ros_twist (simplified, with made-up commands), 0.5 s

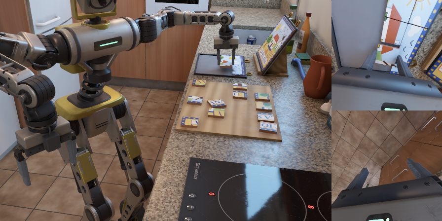R 410 -396 72, 0 0 -100, 0 100 0, 110. L 180 616 42, 6 5 -100, 80 60 8, 55. Base. Camera 1072 -652 584, -63 62 -47, 69 72 1

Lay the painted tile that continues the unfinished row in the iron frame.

right_twist: {linear: {x: 0.000, y: 0.000, z: 0.000}, angular: {x: 0.00, y: 0.00, z: 0.00}}
right_gripper: {position: 0.110}
left_twist: {linear: {x: 0.002, y: 0.003, z: -0.017}, angular: {x: 0.00, y: -0.02, z: 0.00}}
left_gripper: {position: 0.049}
cmd_vel: {linear: {x: 0.000, y: 0.000}, angular: {z: 0.000}}
